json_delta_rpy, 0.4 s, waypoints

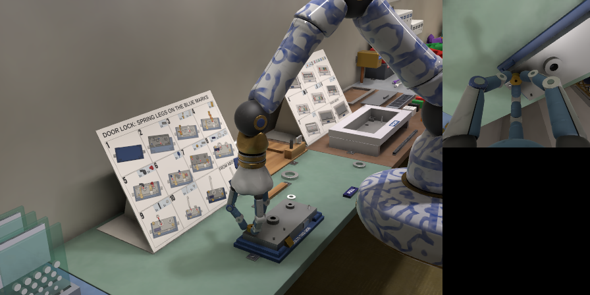R 426 239 874, 0 0 -100, -97 -23 0, 17, tips 0 -17 147, 14 8 147, -14 8 147. Base. Camera 71 1113 1426, 41 -84 -36, -90 -43 -2

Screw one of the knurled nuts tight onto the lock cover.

{"arm": {"position": {"x": -0.8, "y": 0.1, "z": -0.5}, "rotation": {"roll": 0.0, "pitch": 0.0, "yaw": -8.7}, "grip": 0.01, "thumb": {"thumb_x": 0.0, "thumb_y": 12.5, "thumb_z": -5.9}, "index": {"index_x": -13.8, "index_y": -7.0, "index_z": -7.8}, "middle": {"middle_x": 13.8, "middle_y": -8.0, "middle_z": -7.9}}, "base": {"forward": 0.0, "left": 0.1, "turn_left": 0.0}}
